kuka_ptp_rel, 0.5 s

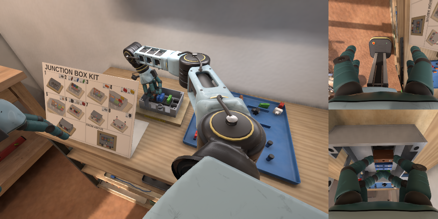R joints 81 62 -86 56 -100 109 -108, 426 -553 74, -43 -10 -90, 18 -98 3, 36, tips 18 -26 130, 19 27 131, -19 4 124, -19 -5 125. L joints 114 6 -88 83 -67 97 -11, 409 -53 266, 0 0 -100, 0 -100 0, 112, tips 19 66 131, 19 -66 131, -19 -66 131, -19 66 131. Torso joints 690. Base. Head -59 45. Camera 96 -72 542, 36 -60 -71, -86 -51 0

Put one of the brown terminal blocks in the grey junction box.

R: PTP_REL {A1 -0.91, A2 -0.33, A3 -0.14, A4 -0.61, A5 0.16, A6 -1.04, A7 -0.13}
R: GRIP(21.6)
R: SET_thumb({thumb_x -0.1, thumb_y -0.1, thumb_z 1.0})
R: SET_index({index_x -2.0, index_y -0.1, index_z -1.0})
L: PTP_REL {A1 -0.03, A2 -0.21, A3 -0.04, A4 -0.31, A5 -0.02, A6 0.04, A7 -0.11}
